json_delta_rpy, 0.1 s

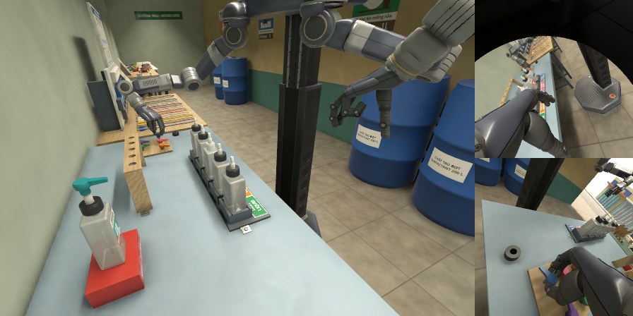R 456 -384 848, 0 0 -100, -45 89 0, 17, tips 15 31 124, 23 63 125, 6 63 125, -10 40 59, -21 40 54. L 242 449 1037, -1 0 -100, 0 100 0, 94, tips 15 8 124, 24 -101 125, 6 -101 125, -10 -40 66, -21 -39 60. Base. Camera 759 663 1222, -53 -71 -46, -79 62 -5

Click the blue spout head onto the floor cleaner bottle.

{"right": {"position": {"x": -0.8, "y": 5.3, "z": 5.1}, "rotation": {"roll": 0.0, "pitch": 0.0, "yaw": -0.5}, "grip": 0.02}}
